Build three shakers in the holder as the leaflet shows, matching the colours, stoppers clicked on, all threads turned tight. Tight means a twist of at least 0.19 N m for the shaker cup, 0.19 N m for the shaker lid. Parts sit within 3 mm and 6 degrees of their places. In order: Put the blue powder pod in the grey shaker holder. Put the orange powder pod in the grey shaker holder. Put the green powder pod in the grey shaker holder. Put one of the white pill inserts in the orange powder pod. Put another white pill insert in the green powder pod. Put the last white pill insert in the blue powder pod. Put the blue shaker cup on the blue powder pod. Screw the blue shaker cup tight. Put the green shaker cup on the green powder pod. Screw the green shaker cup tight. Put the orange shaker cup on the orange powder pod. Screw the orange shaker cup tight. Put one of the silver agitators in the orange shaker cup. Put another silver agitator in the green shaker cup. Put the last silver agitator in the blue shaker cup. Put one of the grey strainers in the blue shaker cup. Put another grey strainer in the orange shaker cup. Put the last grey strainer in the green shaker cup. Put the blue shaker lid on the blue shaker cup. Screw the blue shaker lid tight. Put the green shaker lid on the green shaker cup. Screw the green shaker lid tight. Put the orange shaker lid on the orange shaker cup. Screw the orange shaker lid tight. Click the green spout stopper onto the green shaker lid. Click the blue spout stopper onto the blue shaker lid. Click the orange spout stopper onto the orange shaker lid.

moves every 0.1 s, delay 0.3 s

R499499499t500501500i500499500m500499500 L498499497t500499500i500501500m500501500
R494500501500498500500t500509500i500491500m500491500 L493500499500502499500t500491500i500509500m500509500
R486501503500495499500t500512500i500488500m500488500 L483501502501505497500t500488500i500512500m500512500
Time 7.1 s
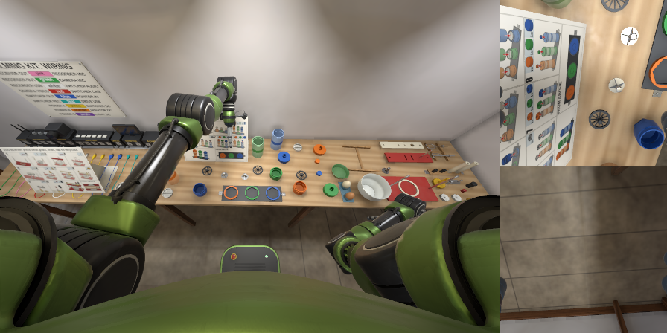C560 R651713280500600500500500600126t500425646i512574647m488574647e575650256 L471664395500600500500500400126t500575645i512426647m488426647e457577333

R474503507500489499500t500511500i500489500m500489500 L468502506502509495500t500489500i500511500m500511500
R463504510500485498500t500510499i500490499m500490499 L453502508503513492500t500489500i500510500m500510500
R453504512500480498500t500505501i500497501m500497501 L440503507503516491500t500490501i500507501m500507501
R446503514500478497500t500518501i500487501m500487501 L431504505503519490500t500498500i500502500m500502500
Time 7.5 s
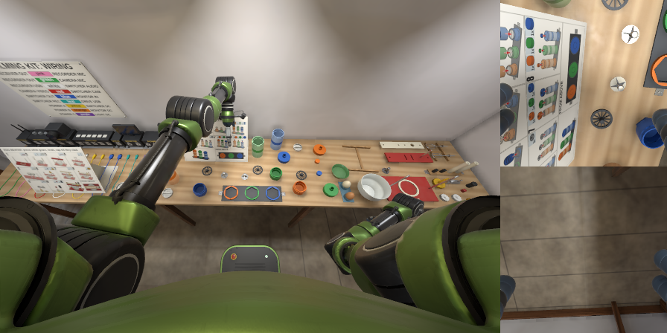C560 R647714281500600500495500600109t500436646i512562647m488562647e571650255 L468665397502600500496500400110t500564646i512437647m488437647e454579333

R443501514500476497500t500504500i500497500m500497500 L427504501502521490500t500493500i500506500m500506500
R442499514500475498500t500515500i500487500m500487500 L425505496502523490500t500480500i500516501m500516501
R442497514499475498500t500493499i500504499m500504499 L425505492501523490500t500496500i500503500m500503500
R442496513499474499500t500493499 L425506488501523490500t500506499i500496499m500496499e459527490
